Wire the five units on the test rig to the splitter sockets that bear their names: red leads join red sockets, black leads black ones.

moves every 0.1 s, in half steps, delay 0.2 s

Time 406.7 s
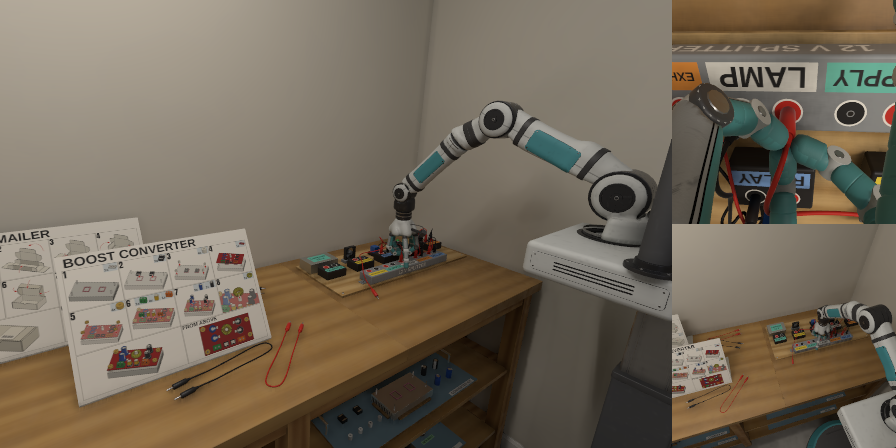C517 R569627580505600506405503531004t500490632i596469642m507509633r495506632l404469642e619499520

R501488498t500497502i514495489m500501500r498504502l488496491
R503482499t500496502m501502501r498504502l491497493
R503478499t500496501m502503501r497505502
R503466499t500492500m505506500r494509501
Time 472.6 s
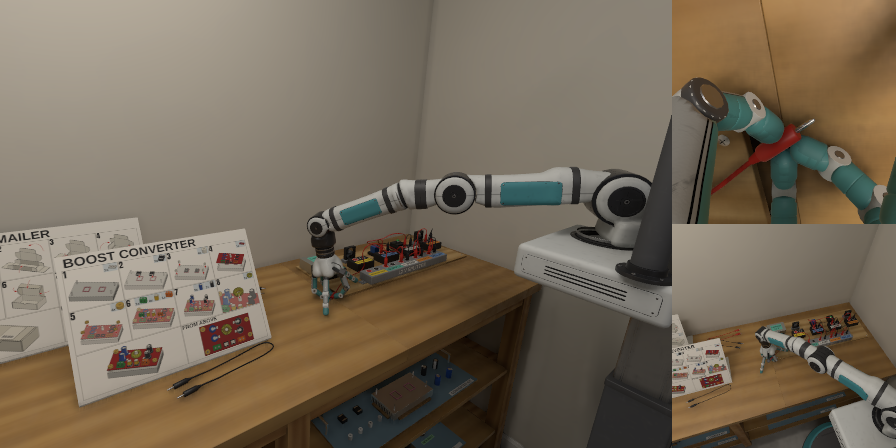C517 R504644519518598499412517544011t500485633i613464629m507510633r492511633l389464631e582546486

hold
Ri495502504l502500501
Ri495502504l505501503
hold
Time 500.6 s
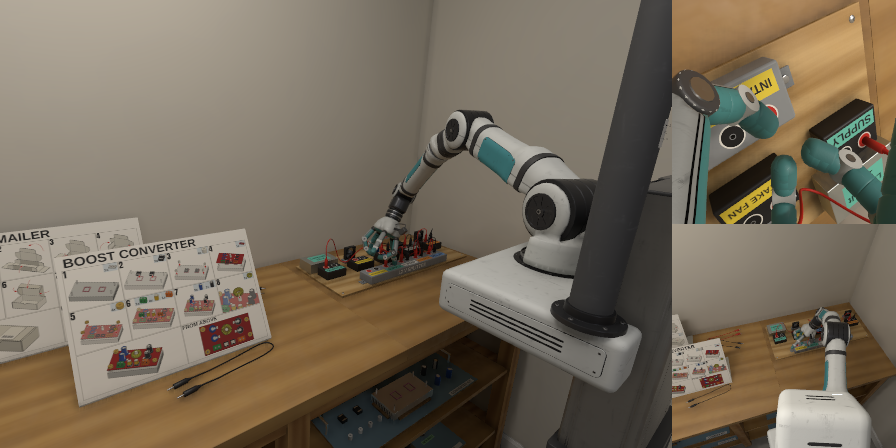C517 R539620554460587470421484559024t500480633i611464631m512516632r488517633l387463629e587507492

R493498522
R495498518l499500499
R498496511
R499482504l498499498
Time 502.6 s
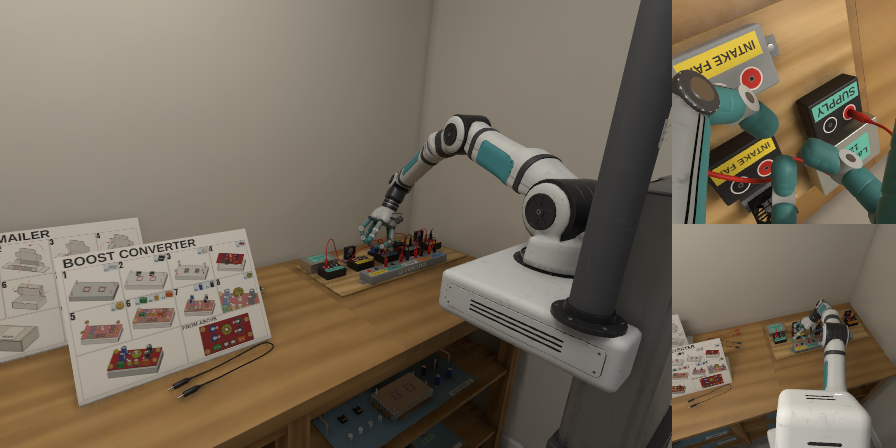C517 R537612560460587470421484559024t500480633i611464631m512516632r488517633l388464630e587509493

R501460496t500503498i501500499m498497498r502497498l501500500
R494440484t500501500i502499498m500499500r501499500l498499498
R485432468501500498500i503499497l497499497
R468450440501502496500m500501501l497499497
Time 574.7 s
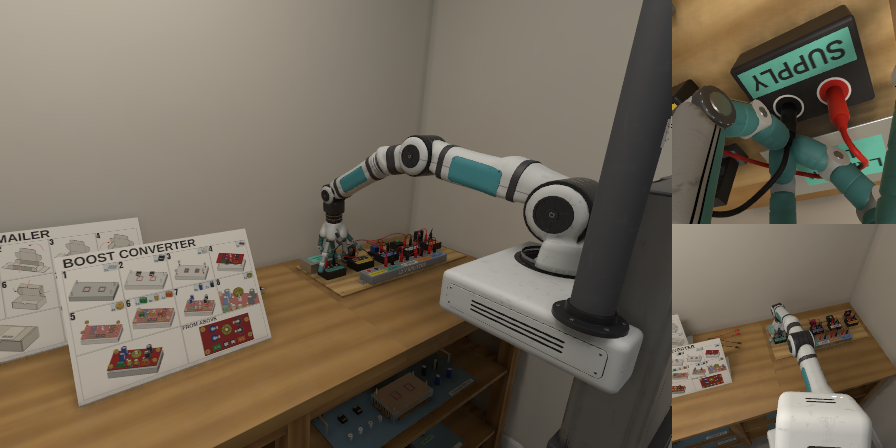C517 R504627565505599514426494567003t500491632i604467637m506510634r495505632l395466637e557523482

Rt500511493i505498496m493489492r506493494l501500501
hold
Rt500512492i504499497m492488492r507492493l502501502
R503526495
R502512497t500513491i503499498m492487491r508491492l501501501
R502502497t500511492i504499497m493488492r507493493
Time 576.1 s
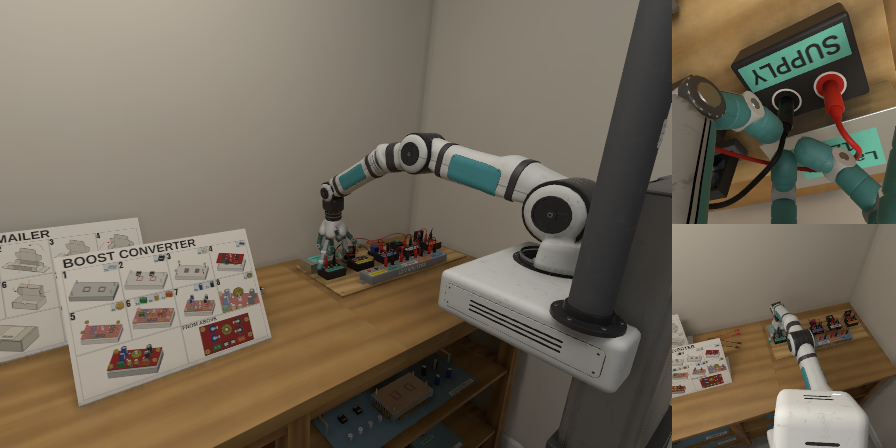C517 R504624565506599514426495567015t500485632i612464630m509512632r491513632l391465633e557521482

R503448499t500489500i503499497m507510500r493510500
R503454499t500490502i501500498m507509502r493509502
R504468498
R504482498t500496501i502500498
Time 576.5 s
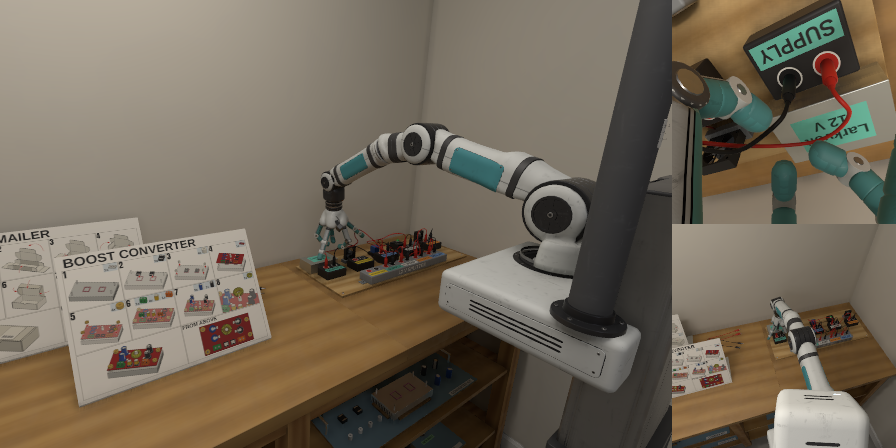C517 R504614565505599514426495567038t500472633i612463630m516522632r484522632l387463629e558515481

R501490498i502499498
Ri502499498r500501500
Ri503499497
R503498499i504499496l500501500
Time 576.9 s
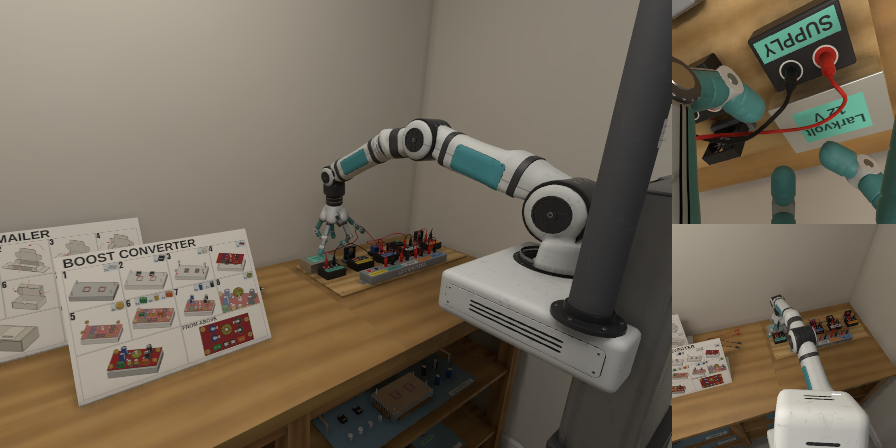C517 R504611565505599513426495568050t500467634i610464632m519526634r481526634l387463629e558513480

R498498496t500503499i503499497m498498499r502498499
R486496485t500505499m496495499r504495499
R467492473t500507499m494492499r505492499l499500499
R449486458t500503499m498498499r501498499
R444486455t500501498i502499498m500500498r502497498l501500501
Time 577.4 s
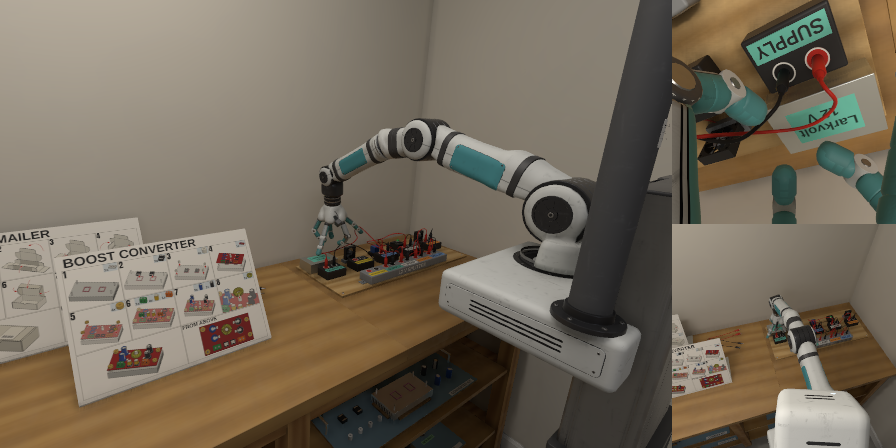C517 R501611563505599514426495568043t500470633i610464632m517524633r483524633l388464629e558513480

R455490462t500503500i503499497m499499500r501499500l500499500
R475494476t500504499m498497499r502498499l500500501
R492496490t500508497i500501500m495493497r504495497l504501504
Rt500511493i497501503m493490493r506491493l506502505
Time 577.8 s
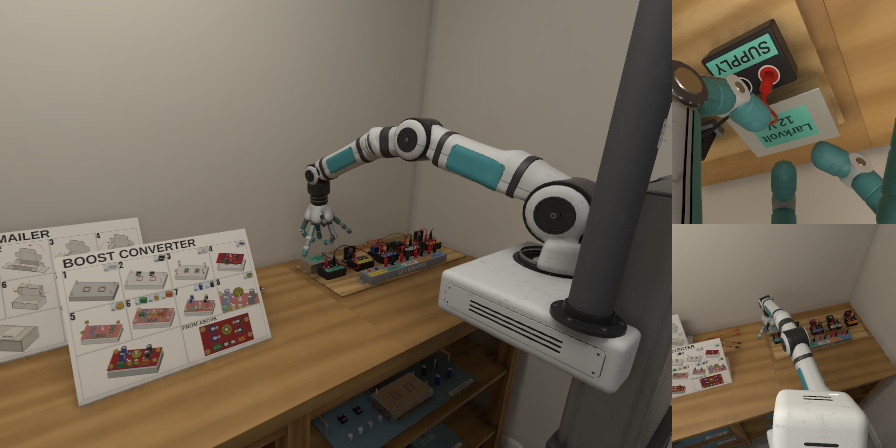C517 R491609555506599514426495567036t500474632i610464632m515521632r485520632l387463629e553513475

Rt500511493i494502505m493490493r507491493l508503507
Rt500496504i504498496m502503503r498502503l497499497
Ri505498496 B500503500
Rt500492506i507498494 B500512500
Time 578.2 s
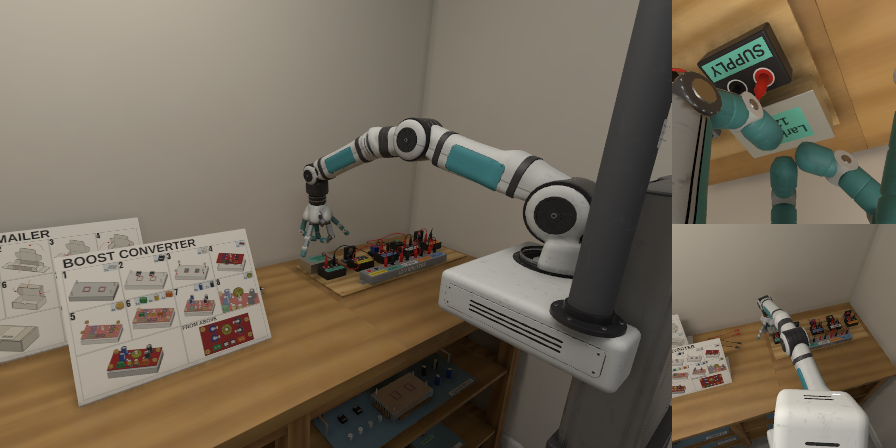C517 R490609554506599514426495567013t500486626i606466635m508512626r491512626l394465635e552513475

B500527500
B500541500
B500551500
B500555500
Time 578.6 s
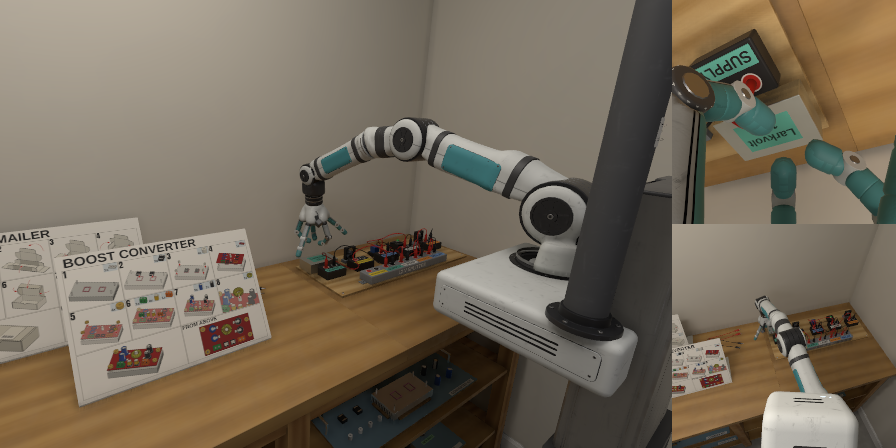C517 R485609551505599513426495567029t500477632i612464630m513518632r487518632l388463630e548513472

B500554500
B500549500
B500539500
B500526500
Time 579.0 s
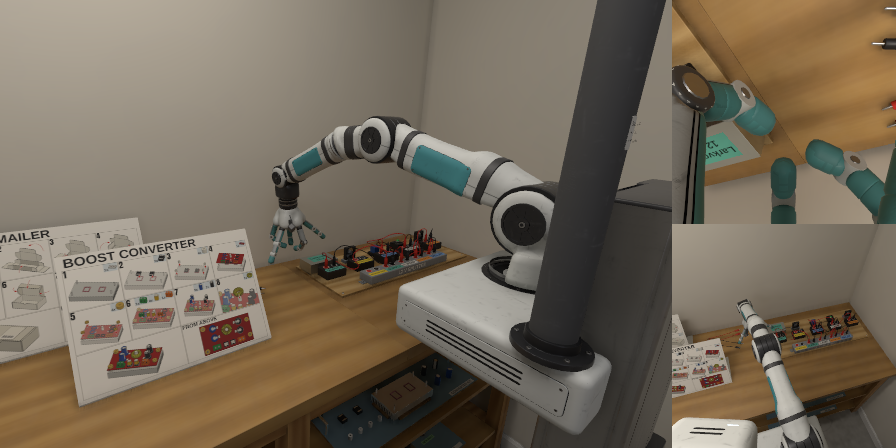C517 R465609536506599514426495567030t500477632i613464629m513519633r486518632l388463629e530513458

B500511500
hold
hold
hold
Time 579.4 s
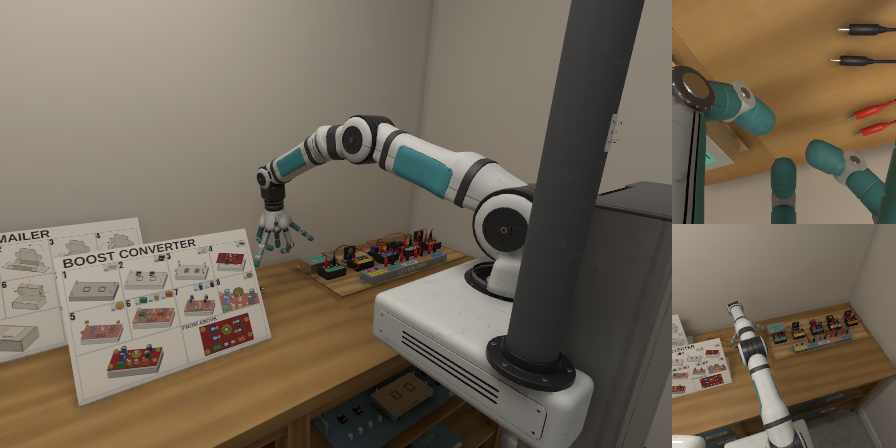C517 R458609530506599514426495567030t500477632i613464629m513519633r486518632l388463629e521512451

hold
hold
hold
hold
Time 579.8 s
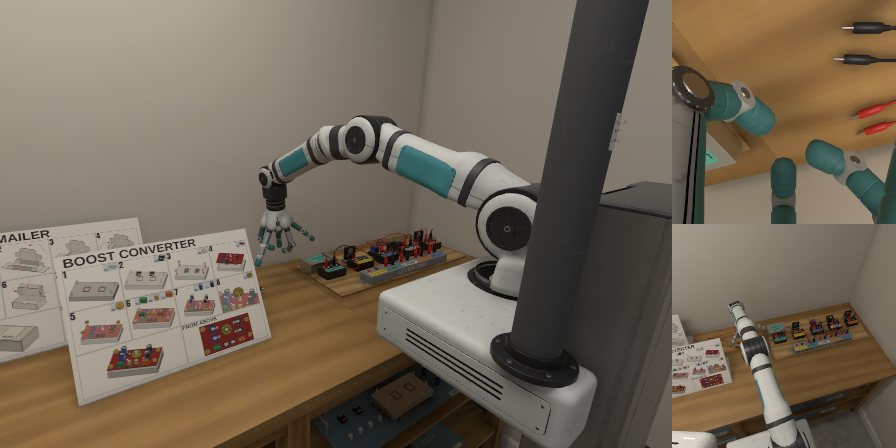C517 R459609530506599514426495567030t500477632i613464629m513519633r486518632l388463629e521513451

hold
R499502497498486499500t500503500m498497500r502498500
R495508494499470497500t500502499m499499499r501499499
R490516490499448494500t500506497i498500502m497496497r503496497l503501503
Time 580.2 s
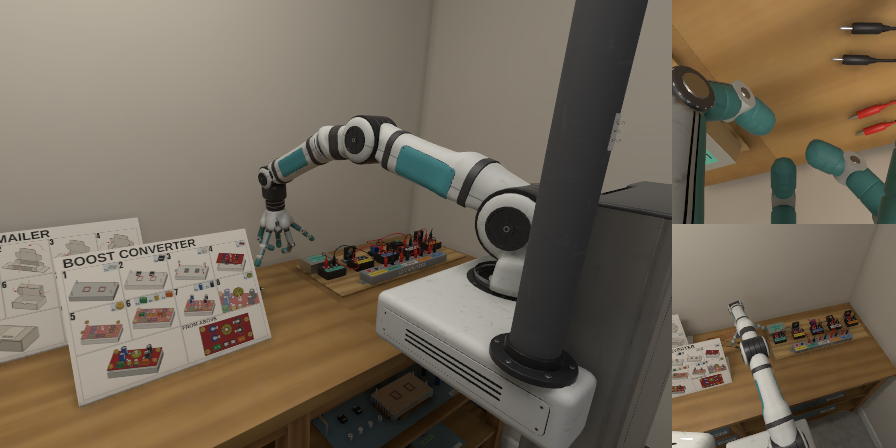C517 R458609530506599514426495567030t500477632i613464629m513519633r486518632l388463629e521513451

R487522487497426493500t500502500i500499500m499498500r501498500l499500500
R484528484496414492500t500502499i499500500m499498499r501498499l501500500
R481530485497410491500t500505497i498501502m497495497r503495497l502501502
R481530485497408491500t500499501i501500499m500501501r500501501l499500499
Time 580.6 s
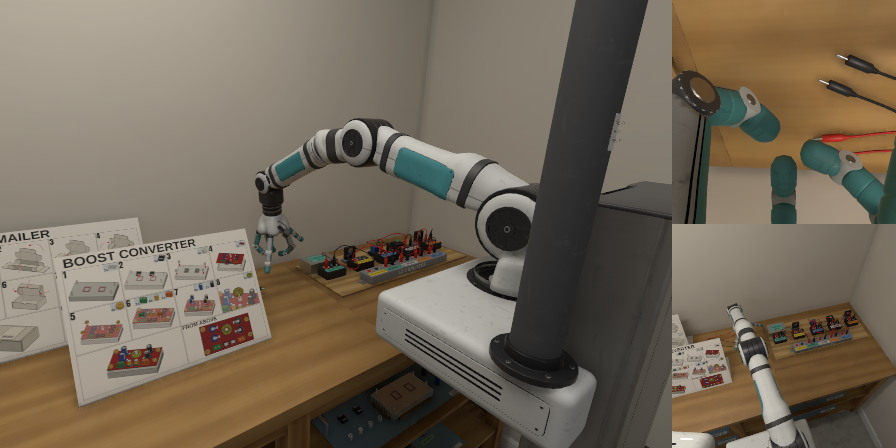C517 R455613528504599514404500528022t500482631i612463630m511516631r489515631l388463630e519514450

R481528485497408491500t500502499i501500499m498498499r502498499l498500499
R481530485498408492500t500497503i503499497m501502503r499502503l496499497
R481530485498408492500i504499497
R482530483500408490500
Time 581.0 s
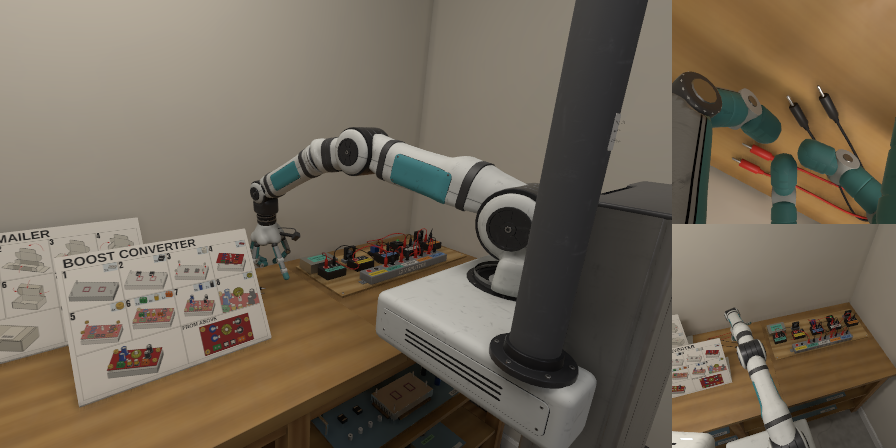C517 R451620525502599513408507462018t500483630i610464632m510514631r490514631l389464631e517519450

R481528485501406491500i503499497
R481528485500406493500
R481528485500408493500
R483530486503412492500
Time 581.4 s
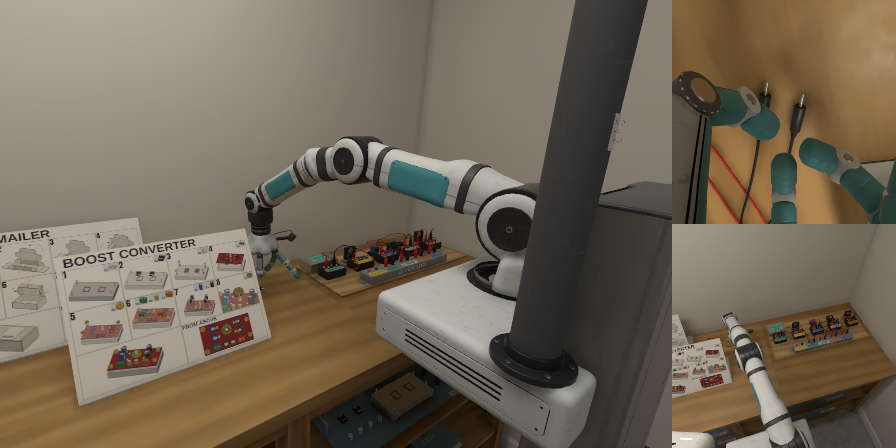C517 R446627522499599514454512412021t500481632i613463629m511515633r489515632l388464630e515523449

R485530487503420492500
R490524490502442494500
R496516492502464497500
R501506496500482500500
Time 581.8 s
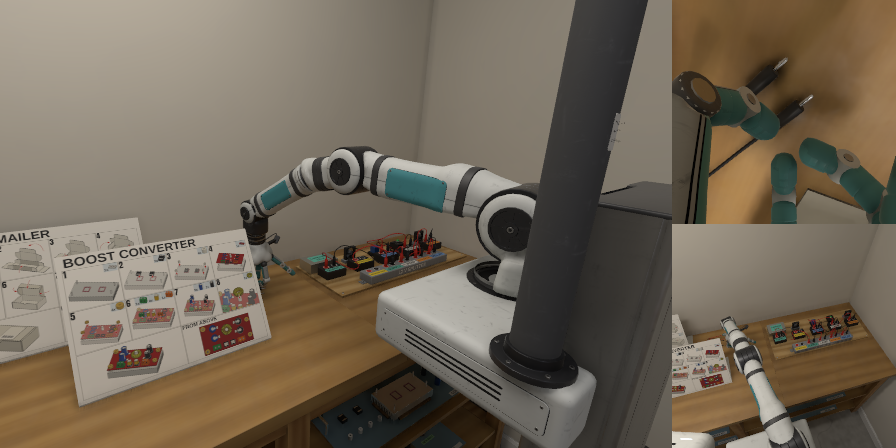C517 R442633519497599513514514402021t500481632i613463629m511515633r489515633l388464630e513529448

R501500498
hold
hold
R506514499502504501500
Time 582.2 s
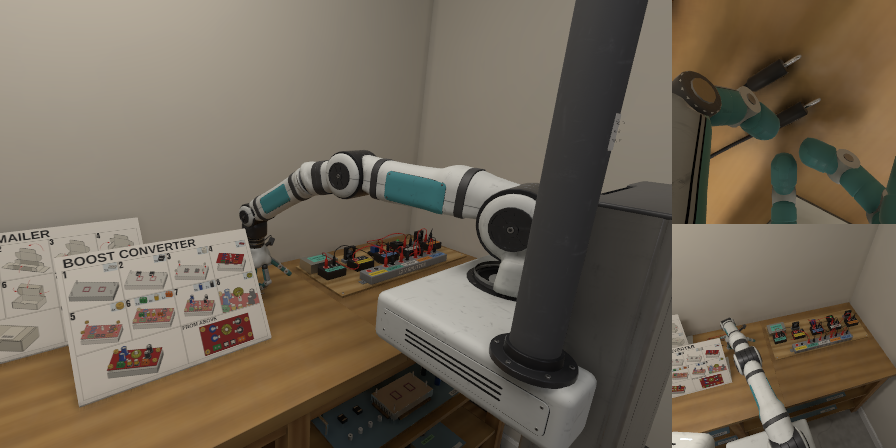C517 R441635519496599513526514404021t500481632i613463629m511515633r489515633l388464630e513531448

R507530500502506501500
R506536499500506500500
R503530502500506500500
R504522501
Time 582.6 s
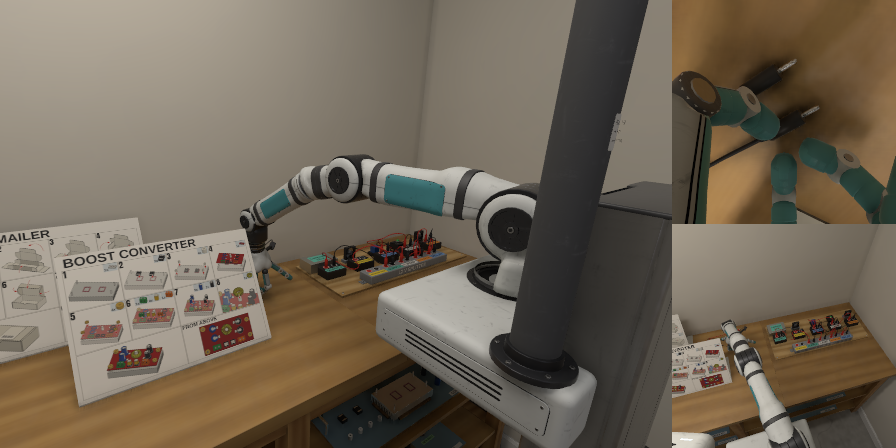C517 R441640519496599514523514404021t500481632i613463629m511515633r489515633l388464630e512533448

R506512499
R503502499
hold
hold
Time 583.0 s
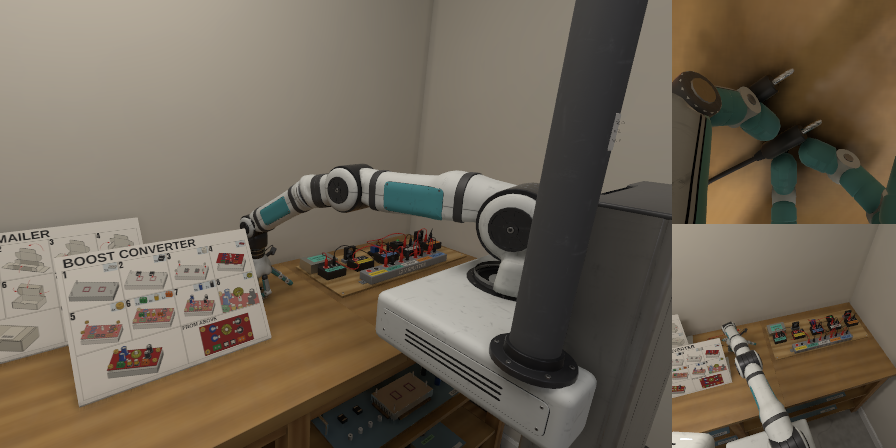C517 R441644519497599514521514403021t500482632i613463629m511515632r489515632l388464630e512539448

R504502498t500501501m499499500r501499500
Rt500504500m497496500r503496500
hold
Rt500504500m497496500r503496500
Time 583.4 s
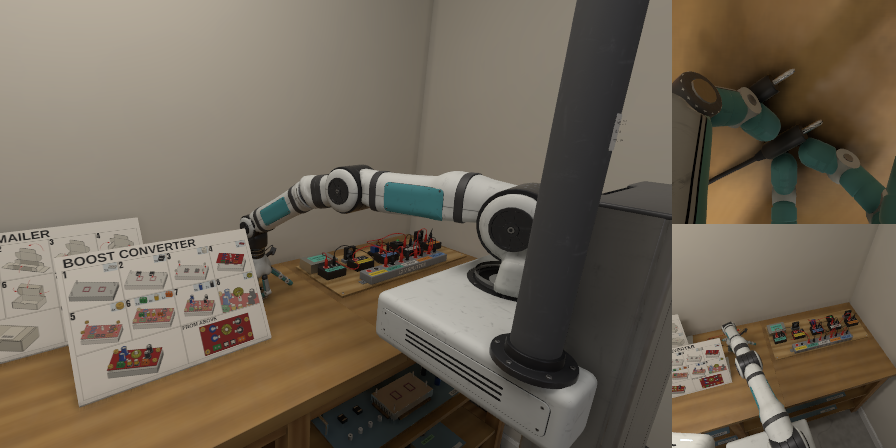C517 R441644519497599514521514403020t500482632i613463629m510514632r490514632l388464630e512539448

Rt500504500m498496500r503496500
Rt500500501m498496500
Rt500501499i498501501m500499499r500499499l499500499
Ri495502504m499500498l502500501
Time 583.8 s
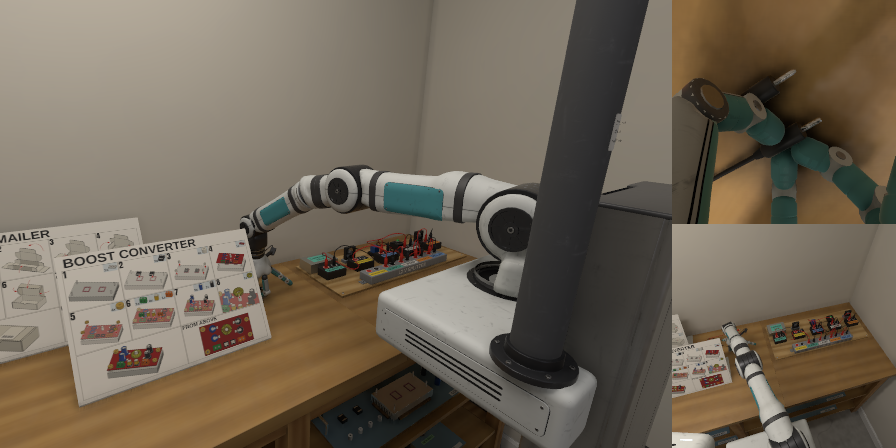C517 R441644519497599514521514403010t500487633i613463629m507510633r493510633l388464630e512539448

Rt500502498i494502505l503501503
Ri497501503l503501502
Ri497501503m499499499r501499499l501500501
Ri496501503
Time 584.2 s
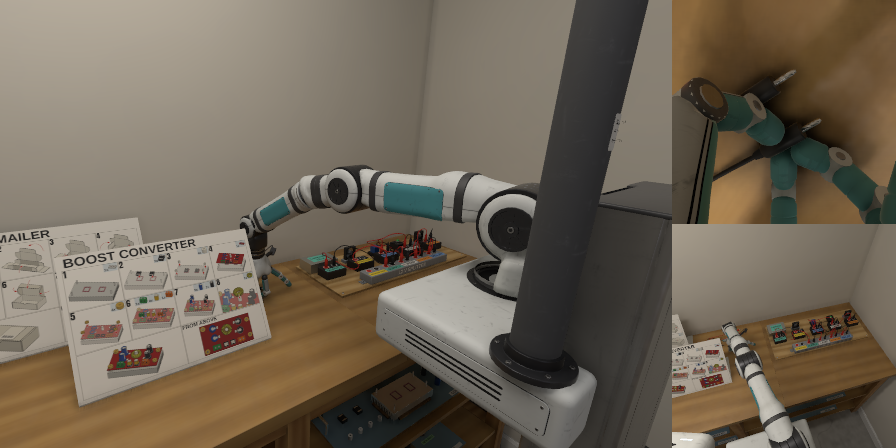C517 R441644519497599514521514403011t500486632i609465632m507511632r492510632l392465634e512539448

Ri495502504
Ri495502504
R504498498
R506494499
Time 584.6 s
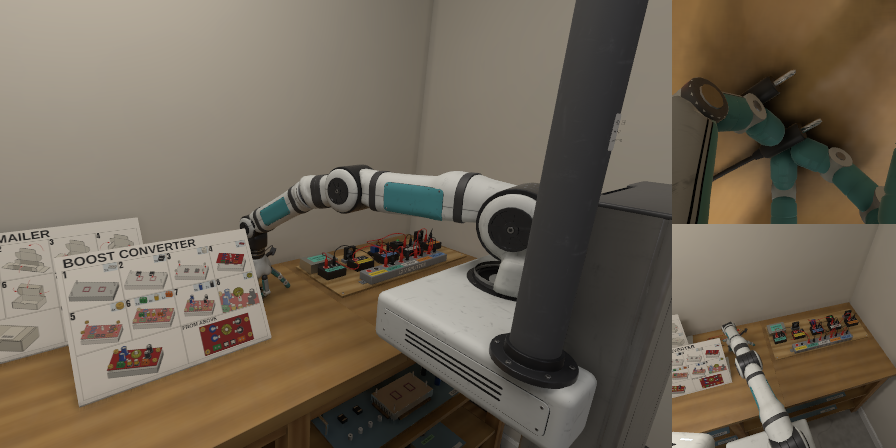C517 R441644519497599514521514403011t500486632i604466636m507511632r492511632l393465635e512539448

R516484501
R528476505497502501500
R548470511493502500500
R566470516491504499500
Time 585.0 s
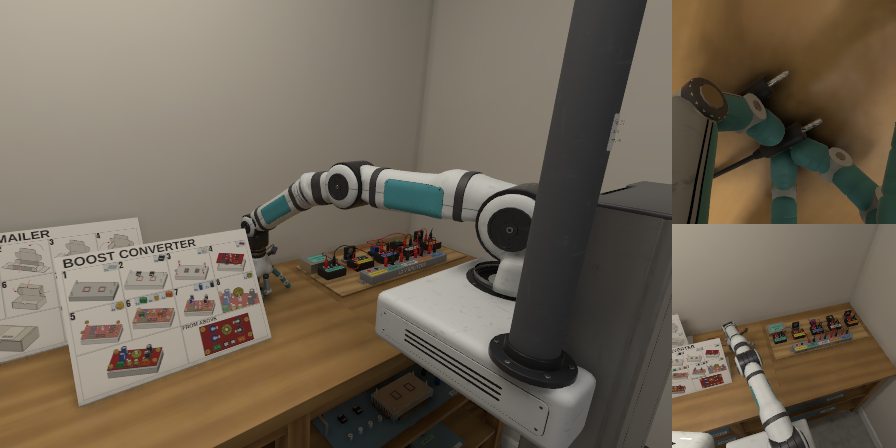C517 R443642519497599514521514403011t500486632i602467638m507511632r492511632l393465634e513537448

R580468518491510499500
R584470511491516499500
R585476500494528498500
R585484485496540499500
